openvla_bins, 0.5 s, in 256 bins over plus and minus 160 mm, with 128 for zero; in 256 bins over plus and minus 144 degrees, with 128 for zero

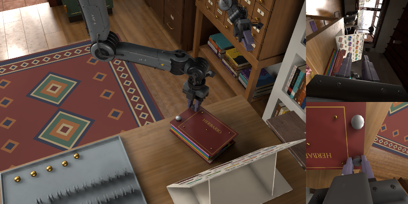R 173 17 1346, 2 68 73, -79 -44 43, 24. L 422 -248 1386, 9 78 -62, -11 -61 -79, 29. Base. Camera 1081, -2 -68 -73

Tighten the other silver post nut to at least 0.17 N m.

129 128 127 128 123 123 109 128 128 128 128 128 128 77 128 128 128
